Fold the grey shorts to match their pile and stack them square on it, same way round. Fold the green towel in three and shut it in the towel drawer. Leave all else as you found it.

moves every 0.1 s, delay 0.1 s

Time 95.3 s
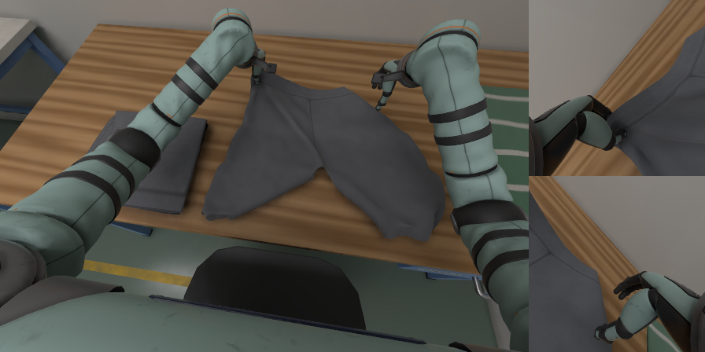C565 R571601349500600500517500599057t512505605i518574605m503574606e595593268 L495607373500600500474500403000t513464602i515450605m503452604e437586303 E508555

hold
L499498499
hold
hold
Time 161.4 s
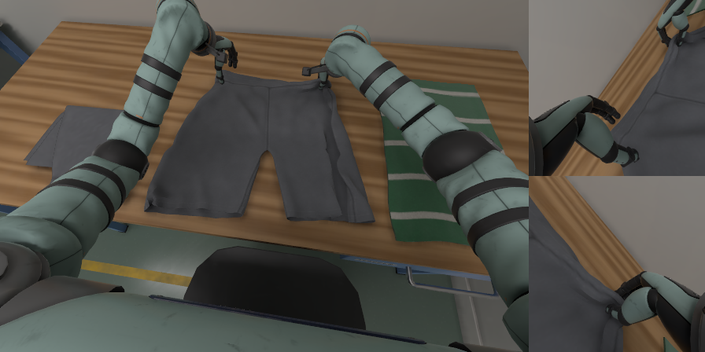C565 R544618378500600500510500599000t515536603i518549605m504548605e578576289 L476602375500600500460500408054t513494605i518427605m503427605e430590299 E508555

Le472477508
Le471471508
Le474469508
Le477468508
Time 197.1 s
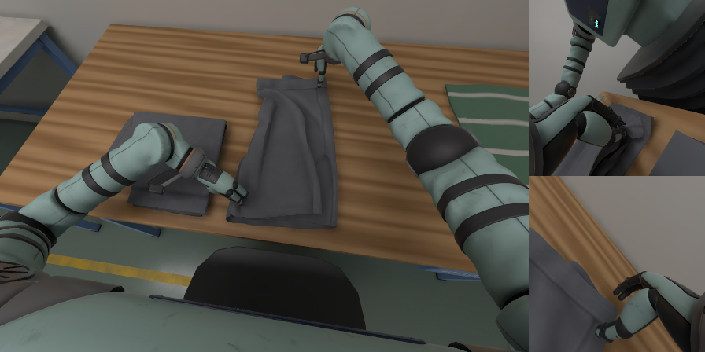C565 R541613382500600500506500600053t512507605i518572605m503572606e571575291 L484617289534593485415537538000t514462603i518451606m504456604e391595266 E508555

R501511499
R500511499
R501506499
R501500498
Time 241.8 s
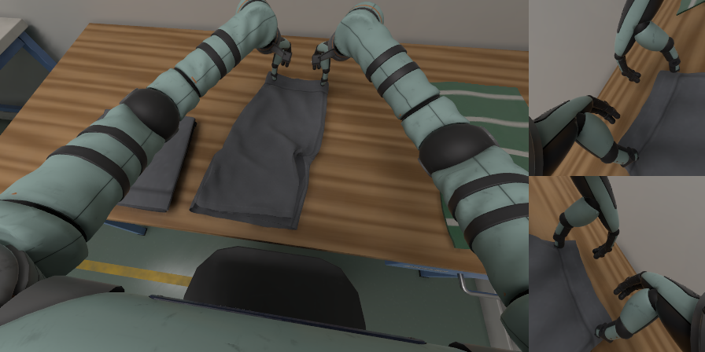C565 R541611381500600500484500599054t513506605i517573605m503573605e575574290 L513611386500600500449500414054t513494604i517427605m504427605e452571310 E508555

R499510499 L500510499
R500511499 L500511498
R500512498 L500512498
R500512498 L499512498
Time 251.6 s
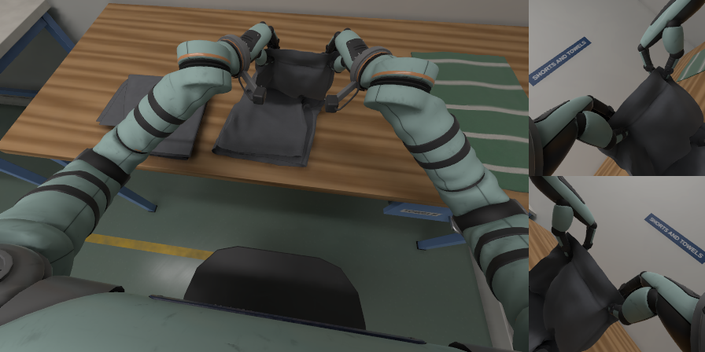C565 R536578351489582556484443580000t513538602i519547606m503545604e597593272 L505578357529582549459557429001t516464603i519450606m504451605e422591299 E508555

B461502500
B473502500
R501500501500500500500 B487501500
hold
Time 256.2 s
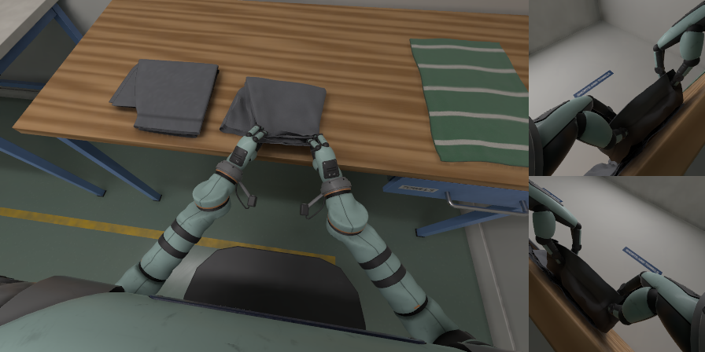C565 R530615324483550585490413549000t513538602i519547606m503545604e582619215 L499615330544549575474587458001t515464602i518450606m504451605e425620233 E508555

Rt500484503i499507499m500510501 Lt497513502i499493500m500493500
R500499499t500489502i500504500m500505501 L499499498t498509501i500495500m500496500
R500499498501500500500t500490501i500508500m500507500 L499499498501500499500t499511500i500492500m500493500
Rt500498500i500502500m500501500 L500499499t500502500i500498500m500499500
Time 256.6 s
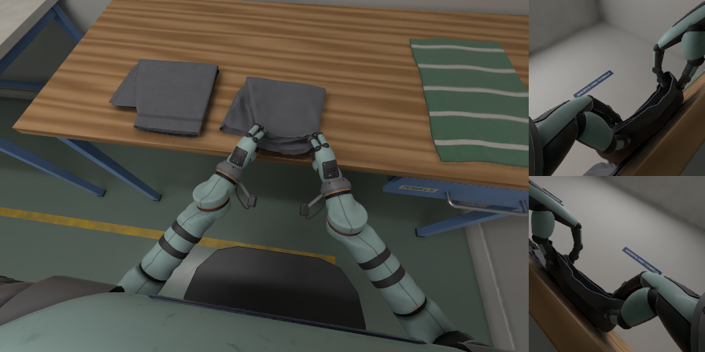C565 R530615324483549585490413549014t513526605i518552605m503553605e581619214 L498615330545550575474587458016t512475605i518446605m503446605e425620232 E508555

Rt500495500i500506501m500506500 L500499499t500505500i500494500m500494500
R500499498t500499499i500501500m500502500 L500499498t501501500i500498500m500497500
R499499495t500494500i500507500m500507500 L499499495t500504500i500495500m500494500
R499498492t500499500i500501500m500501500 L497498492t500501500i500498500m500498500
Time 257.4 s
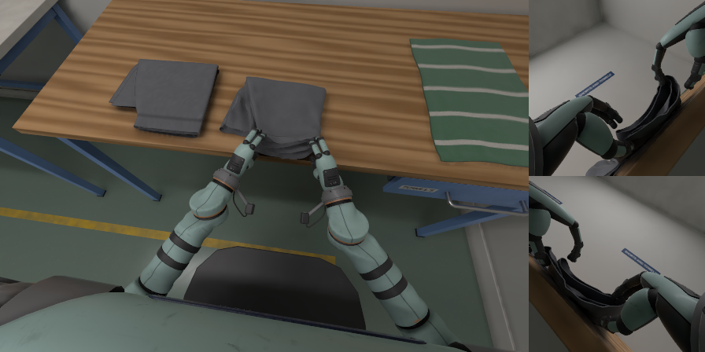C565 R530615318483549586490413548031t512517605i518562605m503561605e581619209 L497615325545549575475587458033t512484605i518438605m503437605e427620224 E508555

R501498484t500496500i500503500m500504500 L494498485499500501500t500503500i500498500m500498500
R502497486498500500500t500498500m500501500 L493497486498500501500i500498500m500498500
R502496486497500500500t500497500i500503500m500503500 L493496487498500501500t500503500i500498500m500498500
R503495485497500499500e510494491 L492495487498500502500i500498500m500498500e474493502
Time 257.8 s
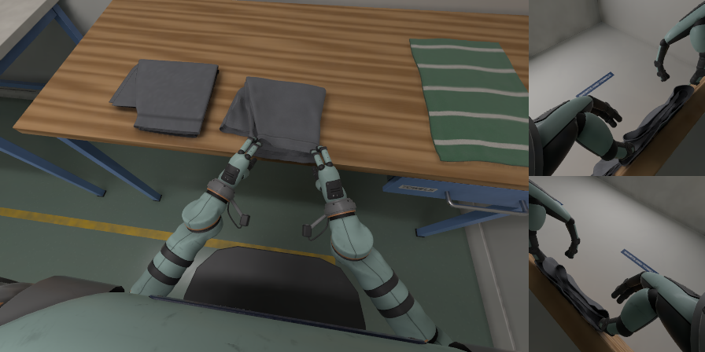C565 R530615312483549585490413548036t512515605i518564605m503564605e582617202 L494615319544550575474587457037t512486605i518436605m503435605e424618219 E508555

R504494485497500499500t500497500i500503500m500503500 L492494487498500502500t500502500i500498500m500498500
R503494486498500500500 L493494488498500501500i500498500
R502495492499500500500 L495496492
L498497497499500500500
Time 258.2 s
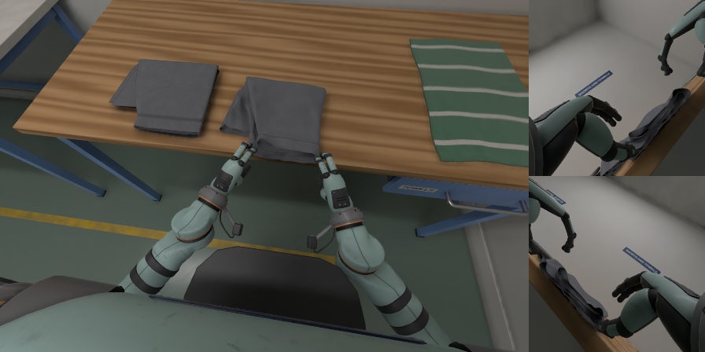C565 R532613305484554583490416553043t512512605i518567605m503567605e586615197 L491613313543554573472584454043t512488605i518433605m503433605e414615218 E508555

hold
hold
R500499499
hold
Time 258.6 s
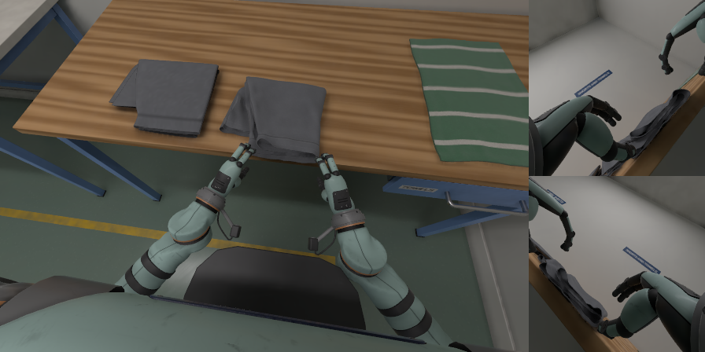C565 R532613305484554582490416553044t512511605i518568605m503568605e586614197 L490613312543555572472584453043t512488605i518432605m503433605e412614219 E508555

hold
L500498500
hold
hold
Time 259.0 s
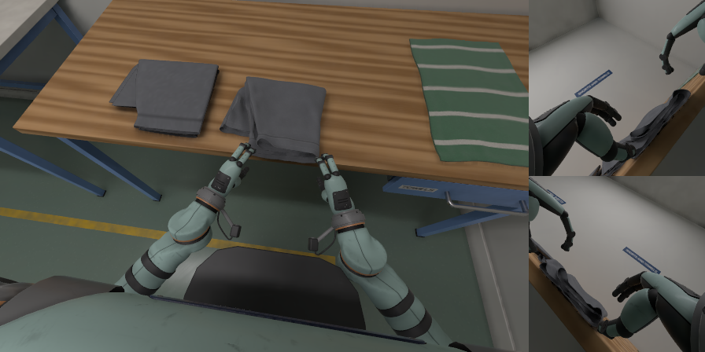C565 R532613305484554582490416553044t512511605i518568605m503568605e586614197 L490613312543555572472584453043t512488605i518432605m503433605e412614219 E508555

hold
R500496499e497499498 L500497499e503499497
R500491499e487496491 L500491499501500500500e508495492
R500484499e479490487 L500484499e511489490
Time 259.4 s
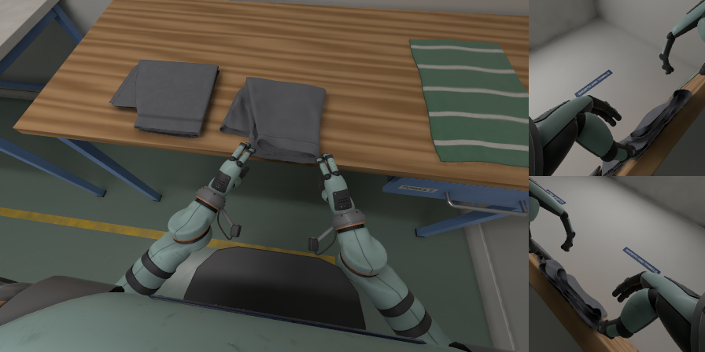C565 R532613305484554582490416553044t512511605i518568605m503568605e586615197 L490613313543554572472584453043t512488605i518432605m503433605e413615219 E508555

R500479498e477484487 L499479498e510483491
R500475498501500500500e482481490 L499475498e506481495
R500473499e488481495 L500473499e503481499
R500476500e491481496 L500476500e502481499
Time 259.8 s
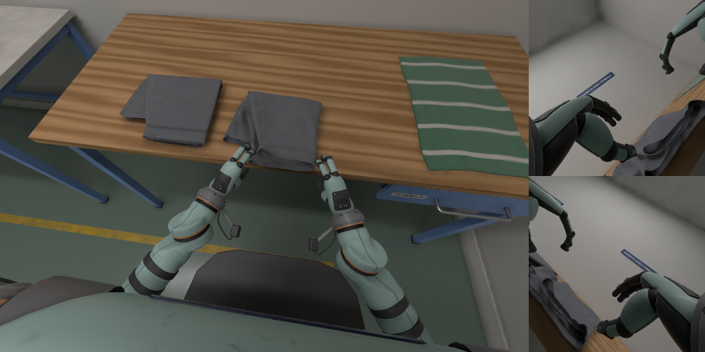C563 R533613310483553583490415552044t512511605i518568605m503568605e578618197 L491613318543554573472584454043t512488605i518432605m503433605e417618221 E508555

R500479500e491481496 L500479500e503481498
R500479500e492481496 L500479500e504481497
R500479499e493481497 L500479500e503481498
R500479499e493481497 L500479499e503481498
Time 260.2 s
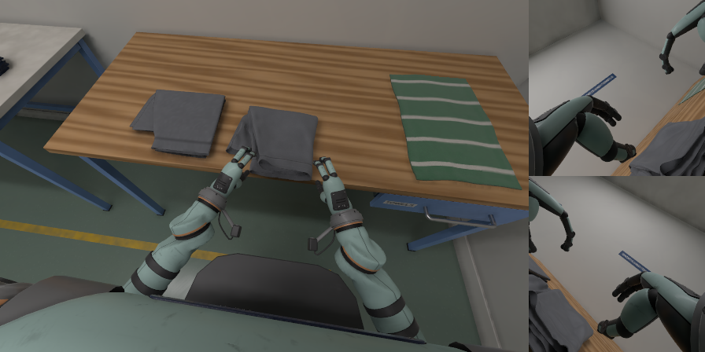C561 R534613314483553583490415552044t512511605i518568605m503568605e575619200 L492613322543554572472584454043t512488605i518432605m503433605e419618224 E508555

R500480500e494481498 L500480499e503481498
R500481500e494481498 L500481500e503481498
R500481500e494481498 L500481500e503481498
R500480500499500500500e495481498 L500480500e502481498
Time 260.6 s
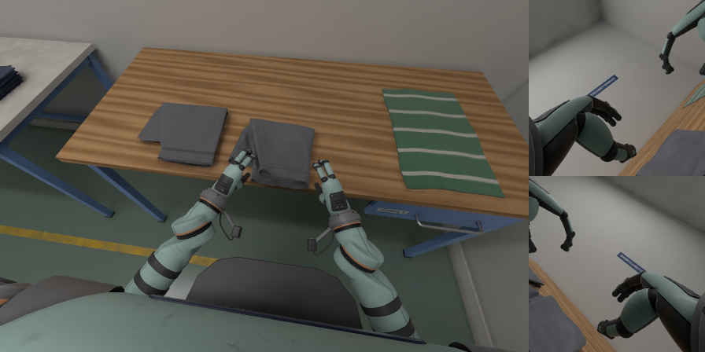C559 R534615318484553583490415552044t512511605i518568605m503568605e573622203 L492615326543554573472584454043t512488605i518432605m503433605e421621228 E508555

R500480500e495481498 L500480500e502481498
R500482500e493480497 L500482500e504481497
R500486500e490480495 L500487499e506481495
R500492499e491486496 L500492499e505487495
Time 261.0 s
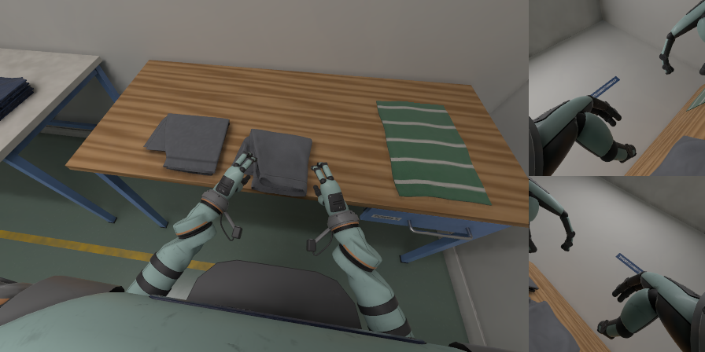C557 R535616321483554583490416553044t512511605i518568605m503568605e571621205 L493616329543554572472584454043t512488605i518432605m503433605e423621230 E508555

Re495495497 L500497500e503496498
Le500501501
hold
hold
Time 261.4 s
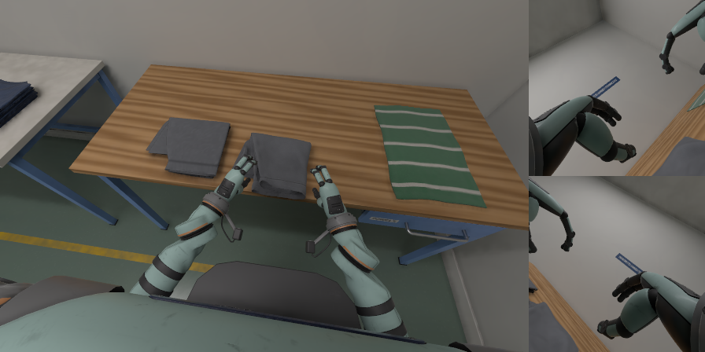C557 R535618322483554583490416553044t512511605i518568605m503568605e568622205 L493618330543554572472584454043t512488605i518432605m503433605e424621229 E508555

hold
R500498500 B504501500
B515505500
B530510500
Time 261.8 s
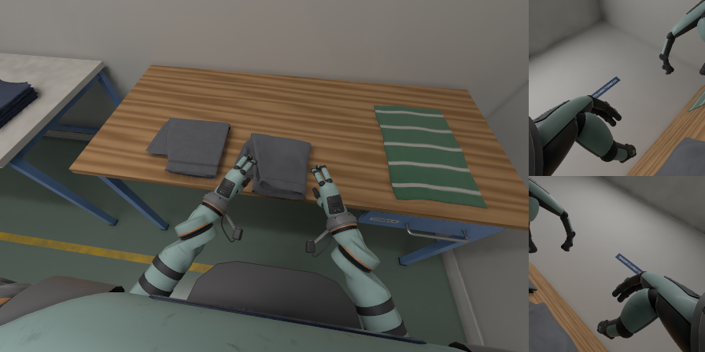C557 R535618322483554583490416553044t512511605i518568605m503568605e568622206 L493618330543554573472584454043t512488605i518432605m503433605e424621230 E508555

B541513500
L498503510 B544514500
L499501505499500500500 B541513500
B532510501
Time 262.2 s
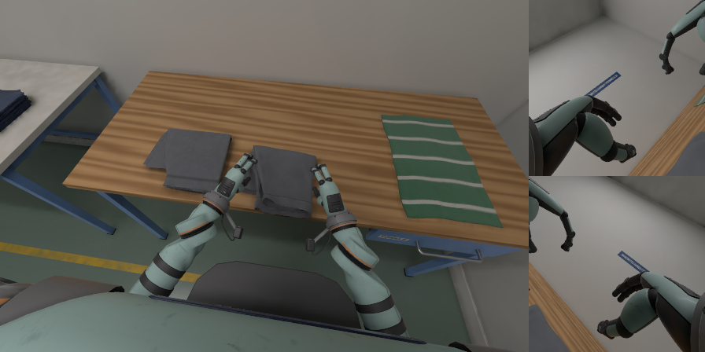C557 R535618323484554582490416553044t512511605i518568605m503568605e568622206 L493618331543554572472584454043t512488605i518432605m503433605e424621230 E508555

B516505501
hold
hold
hold
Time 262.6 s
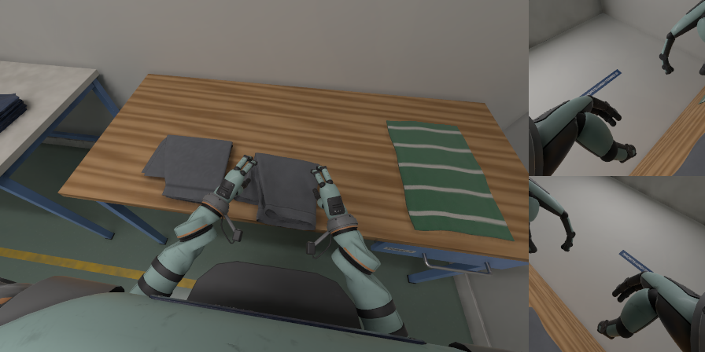C557 R535618320484554582490416553044t512511605i518568605m503568605e568621201 L493618328543554572472584453043t512488605i518432605m503433605e424621226 E508555

hold
hold
hold
hold
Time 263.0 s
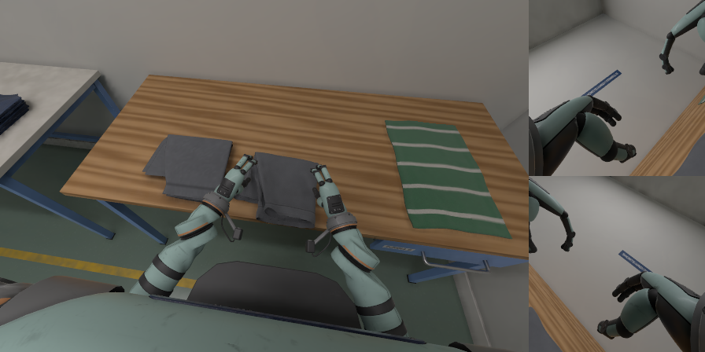C557 R535618322484554582490416553044t512511605i518568605m503568605e568622204 L493618330543554572472584453043t512488605i518432605m503433605e424621229 E508555

hold
hold
R503504507494502500500 L503504507494499502500t501501500m500499500
R506510516487504501500t501498500i500502500m500502500 L506510517488498504500t501502500i500498500m500498500
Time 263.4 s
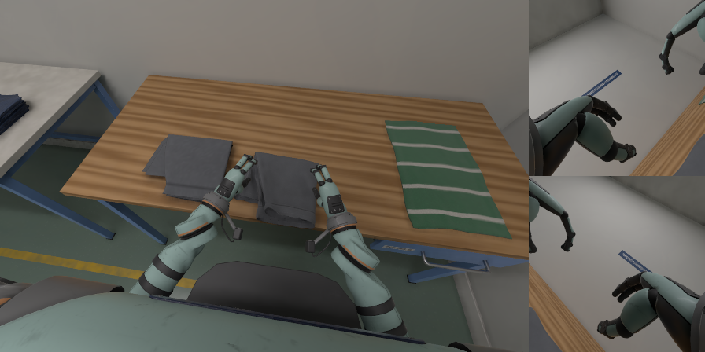C557 R535618322483554583490416553044t512511605i518568605m503568605e568622205 L493618330543554572472584454043t512488605i518432605m503433605e424621230 E508555

R507512519485505501500 L507512521486498505500
R507512519485505500500i500502500 L506512522486498505500t500503500i500498500m500498500
R507511518485504500500t500498500m500501500 L505511521486497504500t500502500
R506511517485504501500t500498500i500502500m500502500 L506511519486497504500t500502500i500498500m500498500
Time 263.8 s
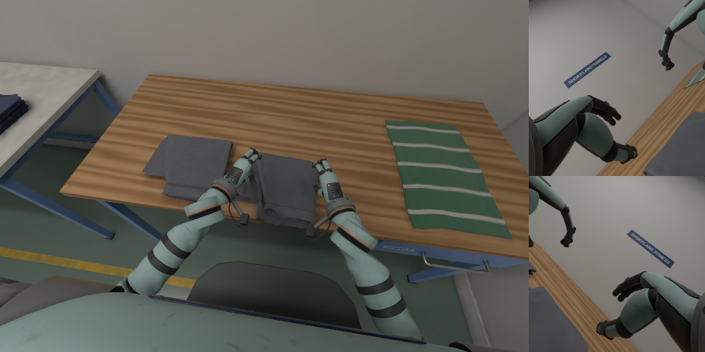C557 R539625330488572569496431572047t513510605i518569605m503570605e573623215 L495625339536572560469570435048t513491605i518431605m503430605e423622243 E508555

R506512518485505501500 L506511519486498505500
R505512519485505500500t500498500i500502500m500502500e501500532 L505512521485498505500t500502500i500498500m500498500
R504512520485505500500e506497535 L504513522486498505500
R504513521486505501500e505495536 L504512522486498505500
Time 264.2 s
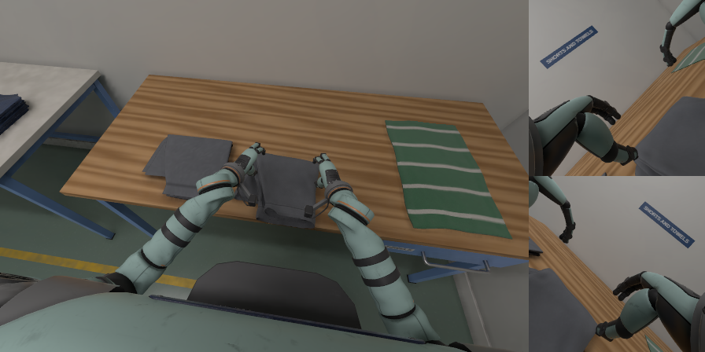C557 R541632338492586551502449586051t513508605i518571605m503571605e575623229 L498632348528586544467551421051t513492605i518429605m503429605e427622258 E508555

R504513522486503501500t500499500e502494535 L504512522486499504500
R504513522486501502500i500501500m500501500e503493535 L504513523487500504500t500501500i500499500
R503512522486501502500e501491535 L503513523487500504500
R503513522486501502500t500499500e502488536 L503513523486500504500m500499500
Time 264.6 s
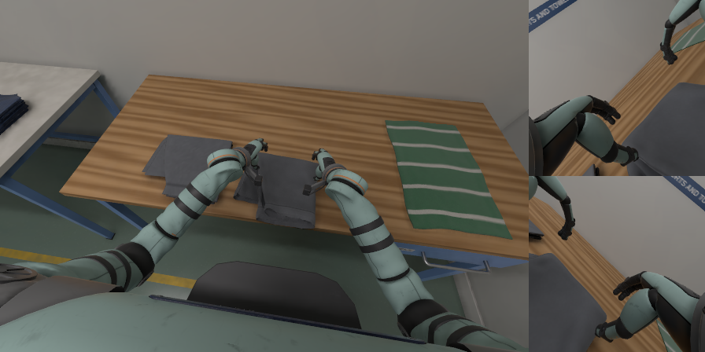C557 R543639347491594532507469595053t513507605i518572605m503572605e576621244 L500639358521594525465531412053t513493605i518428605m503428605e431618271 E508555

R503514523486501502500e501486536 L503514524486500504500
R504515524487501502500e498485536 L503515525487501504500
R503515525487501503500e502480539 L503515526487501504500
R504514524487501502500e502478538 L502514524488500503500
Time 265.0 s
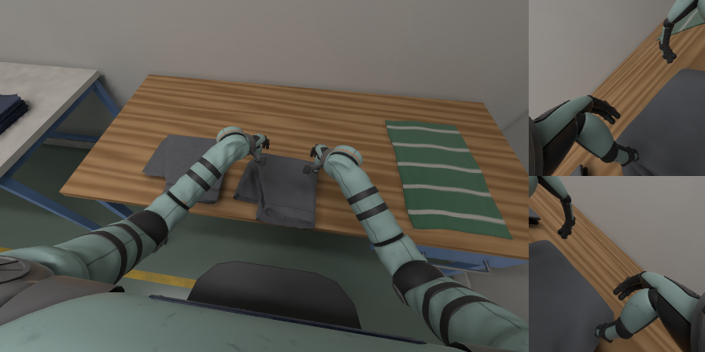C557 R544646356488598514509487599054t513506605i518573605m503573605e577615260 L501646367516598506463512408054t513494605i518428605m503427605e437612286 E508555

R504507514492501501500e499486523 L501507514493500502500
R501500503e499495507 L500500503
hold
hold
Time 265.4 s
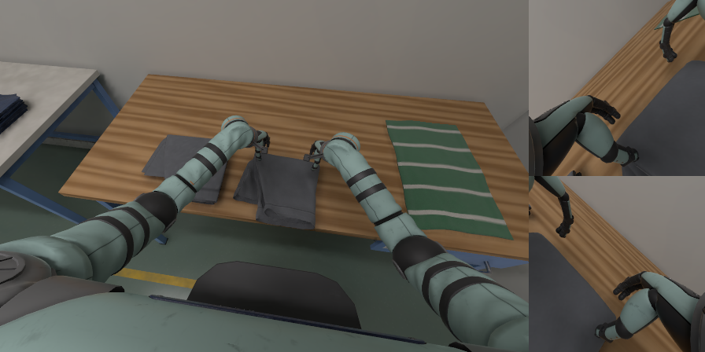C557 R545650362486599501510500599054t513506605i518573605m503573605e577609269 L501650373513599494462500407054t513494605i518428605m503427605e442606294 E508555

hold
hold
R500499501 L500500501
R499499501
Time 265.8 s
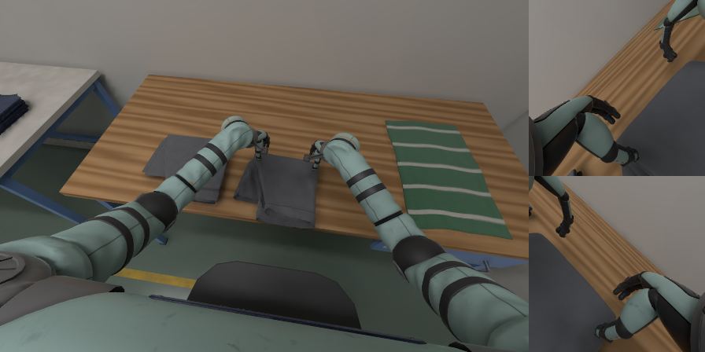C557 R545650363486599501510500599054t513506605i518573605m503573605e577609270 L501650373513599495462500407054t513494605i518428605m503427605e443606295 E508555

R499499500
hold
hold
hold
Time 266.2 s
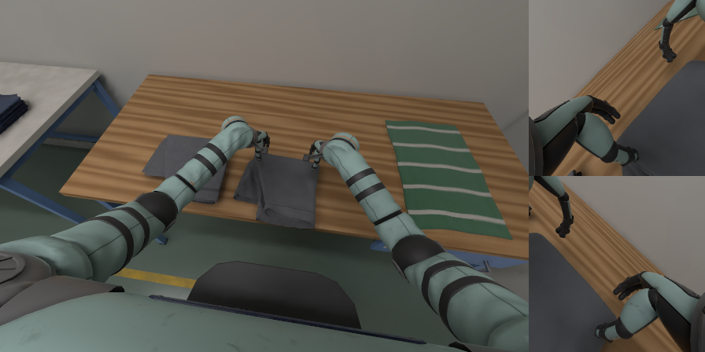C557 R545650363486599501510500599054t513506605i518573605m503573605e577609270 L501650373513599495462500407054t513494605i518428605m503427605e443606294 E508555

R500503502499501499500 L502504503499500502500
R500508504497502498500e498493511 L503509506498500503500e507490512
R500510504497502497500e499491512 L503510506498499504500e506488513
R500510503497502497500e498492511 L501509505499499504500e508489511
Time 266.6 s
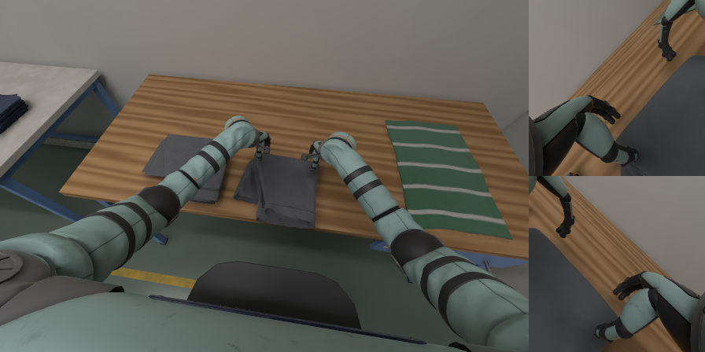C557 R545652364488599499512502599054t513506605i518573605m503573605e576607272 L502653375510599493462498407054t513494605i518428605m503427605e444604297 E508555

R499509501497502497500 L501508503499500504500
R499508500497502498500 L501508501499500503500
R500508500498501499500 L500508500499499502500
R500508500 L500508499
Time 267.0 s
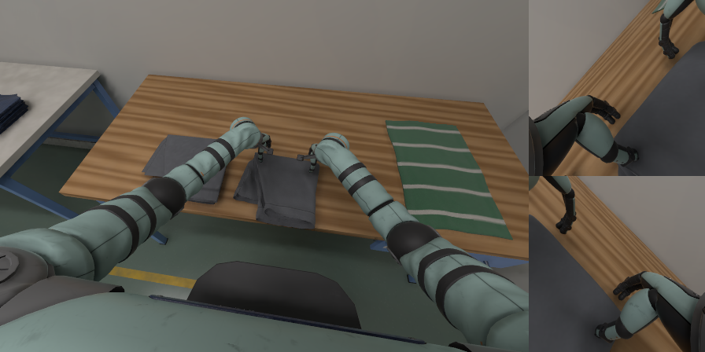C557 R545658365492599494515507599054t513506605i518573605m503573605e574605276 L502658377505599491464493407054t513494605i518428605m503427605e448600300 E508555

R500507499499500500500 L500508499500500501500
R500507499 L500507499
R500508499 L500507499499500500500
R500507499 L500506499
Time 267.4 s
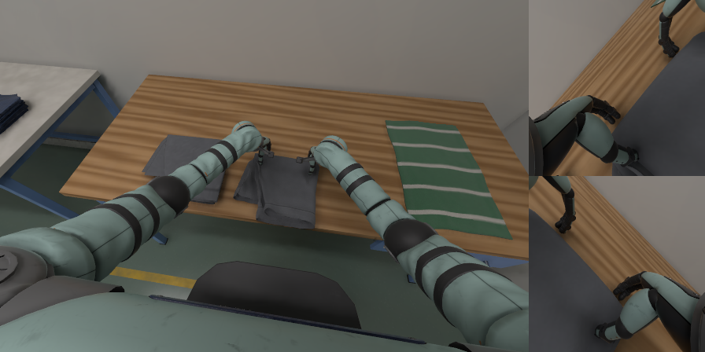C557 R545662365492599493515508599054t513506605i518573605m503573605e573604277 L502662377503599491464492407054t513494605i518428605m503427605e450600301 E508555

L499504499
R500501499
hold
hold
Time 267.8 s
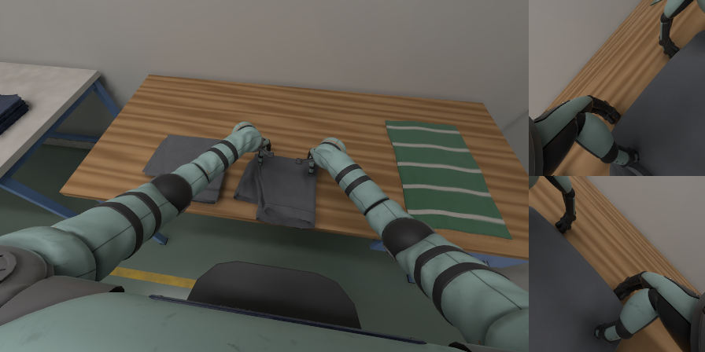C557 R545664366492599493515508599055t513505605i518573605m503573605e572604278 L502663377503599489464491407055t513495604i518428605m503427605e452599302 E508555

hold
R500500498t500503500i500498500m500498500 L500501497t500497500i500502500m500502500
R500500497t500507500i500496500 L499501496t500493500i500505500
R500500496t501517498i499489499m500494499 Lt500498500i500503500
R500500496t500502500i500499500m500498500 L499502496t501495500i500505500m500505500
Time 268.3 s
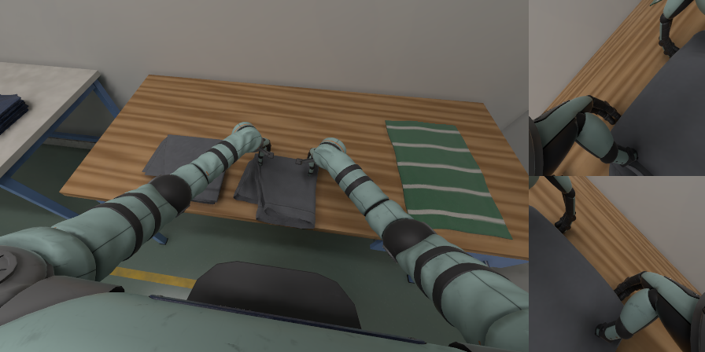C557 R545664365492599493515508599052t513507604i518571605m503571605e572604277 L502663377503599489464491407052t512493604i518429605m503428605e451599301 E508555

R500500497t499500500i500499500m500498500 L498502496t501495500
R500500497t500511499i500493500m500496500 L498501496t501495500i500505500m500505500
Rt501525495i500483497m500491498 Lt501495500i500504500m500505500
R500500497t503532490i499478494m500488497 L499502497501500500500t500495500i500505500m500505500
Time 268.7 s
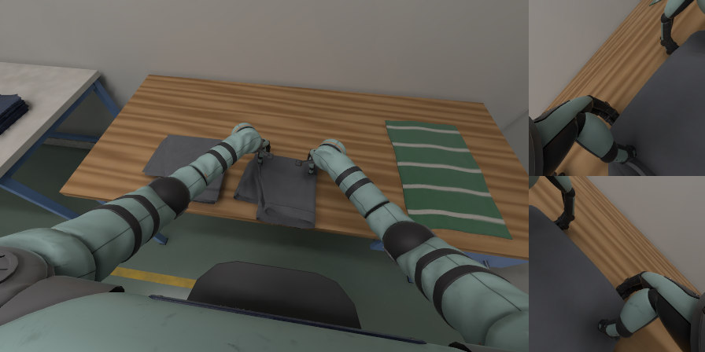C557 R545664364492599493515508599038t513515604i518564605m503567605e573605276 L502663376503599489464491407042t512489604i518435605m503434605e450600301 E508555

R501500496t503530490i499481494m500488497 L499502496m500505500
R501500497t502521491i500485495m500490498 L498502496i500505500m500505500
R500500497t501514495i500488497m500493499 L498502496t501496500i500505500m500504500
R500500497t501514494i500487496m500494499 L498502496t501493500i500505500m500505500
